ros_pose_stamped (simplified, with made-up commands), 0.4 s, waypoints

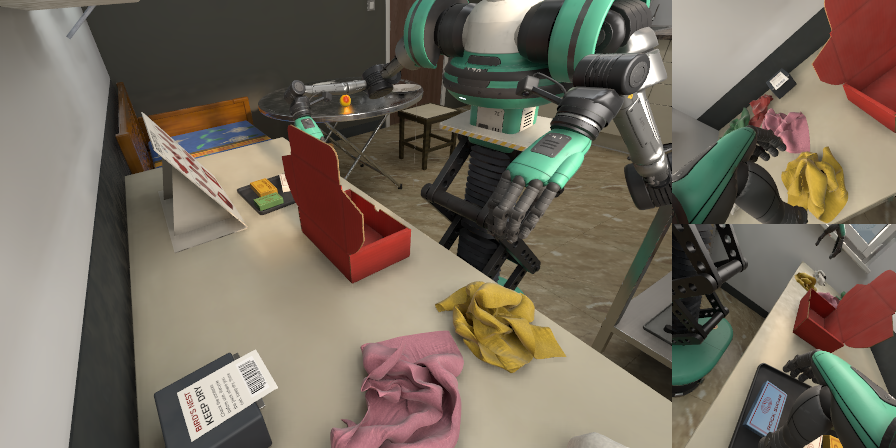R 364 -366 875, 0 -1 -100, 16 99 -1, 90, tips 15 -6 124, 21 100 126, 4 100 125, -12 100 122, -28 100 104. L 392 319 993, 0 -1 -100, -100 5 0, 78, tips 15 0 124, 21 -93 125, 4 -93 125, -13 -94 121, -27 -95 107. Base. Camera 857 562 1298, -42 -73 -54, -84 54 -8
right_pose: {position: {x: 0.3644, y: -0.3664, z: 0.8750}, orientation: {x: -0.081, y: -0.997, z: 0.003, w: 0.002}}
right_gripper: {position: 0.0905}
right_thumb: {thumb_x: 0.0148, thumb_y: -0.0059, thumb_z: 0.1241}
right_index: {index_x: 0.0209, index_y: 0.0996, index_z: 0.1257}
right_middle: {middle_x: 0.0041, middle_y: 0.0996, middle_z: 0.1255}
right_ring: {ring_x: -0.0121, ring_y: 0.0998, ring_z: 0.1219}
right_little: {little_x: -0.0280, little_y: 0.1003, little_z: 0.1045}
left_pose: {position: {x: 0.3921, y: 0.3194, z: 0.9929}, orientation: {x: 0.689, y: -0.725, z: 0.004, w: 0.000}}
left_gripper: {position: 0.0780}
left_thumb: {thumb_x: 0.0149, thumb_y: -0.0002, thumb_z: 0.1243}
left_index: {index_x: 0.0215, index_y: -0.0931, index_z: 0.1253}
left_middle: {middle_x: 0.0039, middle_y: -0.0933, middle_z: 0.1252}
left_ring: {ring_x: -0.0125, ring_y: -0.0937, ring_z: 0.1213}
left_little: {little_x: -0.0272, little_y: -0.0951, little_z: 0.1070}
base: {forward: 0.0000, left: 0.0000, turn_left: 0.000}

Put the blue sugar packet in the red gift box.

right_pose: {position: {x: 0.3667, y: -0.3650, z: 0.8412}, orientation: {x: -0.091, y: -0.996, z: 0.004, w: 0.002}}
right_gripper: {position: 0.0899}
right_thumb: {thumb_x: 0.0149, thumb_y: -0.0058, thumb_z: 0.1242}
right_index: {index_x: 0.0209, index_y: 0.0991, index_z: 0.1256}
right_middle: {middle_x: 0.0041, middle_y: 0.0998, middle_z: 0.1255}
right_ring: {ring_x: -0.0121, ring_y: 0.1000, ring_z: 0.1219}
right_little: {little_x: -0.0279, little_y: 0.1005, little_z: 0.1048}
left_pose: {position: {x: 0.3922, y: 0.3194, z: 0.9929}, orientation: {x: 0.689, y: -0.725, z: 0.004, w: 0.000}}
left_gripper: {position: 0.0777}
left_thumb: {thumb_x: 0.0150, thumb_y: -0.0007, thumb_z: 0.1242}
left_index: {index_x: 0.0214, index_y: -0.0940, index_z: 0.1252}
left_middle: {middle_x: 0.0039, middle_y: -0.0935, middle_z: 0.1252}
left_ring: {ring_x: -0.0125, ring_y: -0.0938, ring_z: 0.1213}
left_little: {little_x: -0.0272, little_y: -0.0953, little_z: 0.1070}
